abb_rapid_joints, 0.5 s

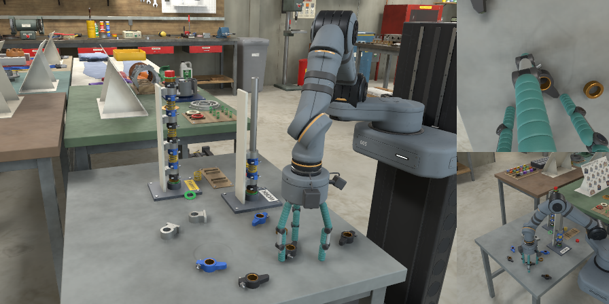R joints 34 -68 47 102 -10 37 -8, 507 127 16, -1 -1 -100, 54 -84 0, 89. Torso joints 665. Base. Camera 1031 709 529, -47 -82 -34, -87 49 1
MoveAbsJ [33.9,-68.1,47.0,101.9,-9.5,36.7,-7.6], vmax, fine, tool0;
g_MoveTo 89.3;
Set_torso [664.9];
Set_base [0.0,0.0,0.0];

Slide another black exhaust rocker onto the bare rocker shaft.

MoveAbsJ [33.9,-68.0,46.9,101.9,-9.5,36.8,-7.6], vmax, fine, tool0;
g_MoveTo 74.9;
